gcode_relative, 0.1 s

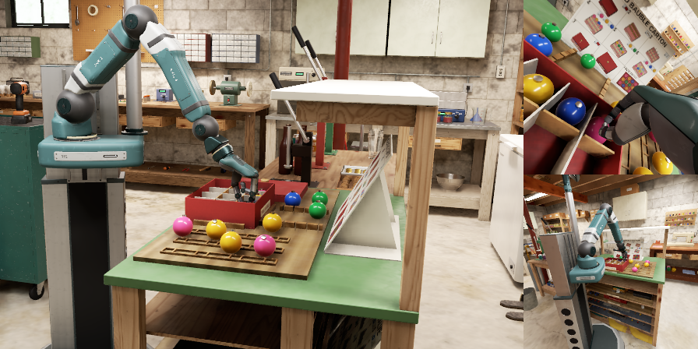R 342 488 922, 1 3 -100, 53 85 3, 2, tips 15 34 124, 16 58 126, 7 44 67. Base. Camera 1797 217 1308, -96 21 -20, 21 98 3

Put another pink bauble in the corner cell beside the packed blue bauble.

G91 G1 X0.0 Y0.0 Z0.0 A0.0 B0.0 C0.0 S9.3
M100 (thumb) -0.1 -2.9 0.1
M100 (index) -0.6 3.3 0.1
M100 (middle) 0.0 0.0 1.1
